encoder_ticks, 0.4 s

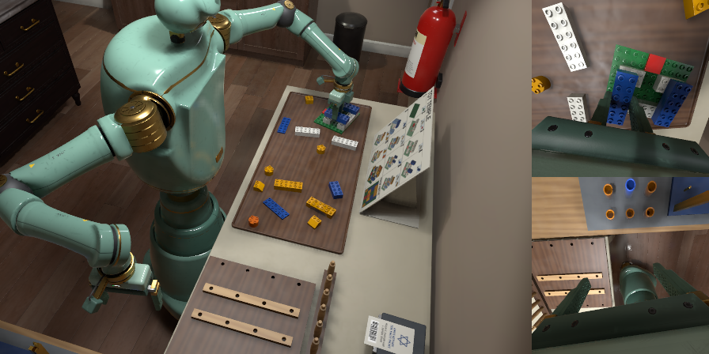R joints 106 131 -95 124 -134 118 -147, 157 -562 225, 0 0 -100, -99 -17 0, 110. L joints 89 63 -111 83 110 -74 22, 467 452 69, 0 1 -100, 31 95 1, 31. Torso joints 362. Base. Camera 546 -927 1091, -18 68 -72, 96 28 2
3257,3541,964,3453,524,3388,374,110,3056,2770,785,2989,3304,1208,2304,31,362,0,0,2048

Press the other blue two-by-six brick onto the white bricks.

3257,3540,964,3454,524,3388,374,110,3045,2771,787,2980,3299,1222,2280,0,362,0,0,2048
